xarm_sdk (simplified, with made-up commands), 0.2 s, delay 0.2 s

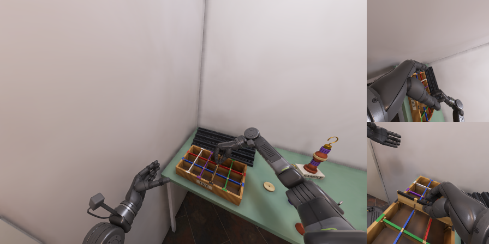R 462 -365 963, -21 42 -88, 69 70 17, 0, tips 15 39 124, 24 54 125, 4 51 124, -11 43 57, -21 38 54. L 392 -48 1099, 24 -96 13, -94 -20 27, 96, tips 15 12 123, 21 -106 124, 4 -106 125, -13 -107 122, -28 -104 102. Base. Camera 77 -32 1488, 82 -28 -50, -32 -95 0
right.set_servo_cartesian([461.8, -365.2, 963.5, 169.0, -25.9, 140.3])
right.set_gripper_position(0)
right.move_thumb(15.2, 38.6, 124.1)
right.move_index(23.5, 53.8, 124.8)
right.move_middle(4.2, 51.2, 124.0)
right.move_ring(-10.5, 42.8, 56.6)
right.move_little(-20.6, 37.9, 54.1)
left.set_servo_cartesian([391.8, -47.7, 1098.7, 64.1, -72.8, 39.0])
left.set_gripper_position(850)
left.move_thumb(15.1, 12.0, 123.1)
left.move_index(21.1, -105.7, 124.2)
left.move_middle(4.0, -106.2, 125.3)
left.move_ring(-12.6, -106.9, 121.5)
left.move_little(-28.2, -104.4, 102.2)
base.move(0.0, 0.0, 0.0)

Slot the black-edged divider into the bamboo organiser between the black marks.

right.set_servo_cartesian([462.2, -365.0, 947.8, 169.0, -25.9, 140.3])
right.move_thumb(17.5, 66.7, 111.1)
right.move_index(21.2, 44.0, 120.7)
right.move_middle(4.9, 39.1, 117.1)
right.move_ring(-10.7, 43.0, 55.9)
right.move_little(-19.8, 37.9, 54.6)
left.set_servo_cartesian([391.7, -47.7, 1098.7, 64.0, -72.9, 39.1])
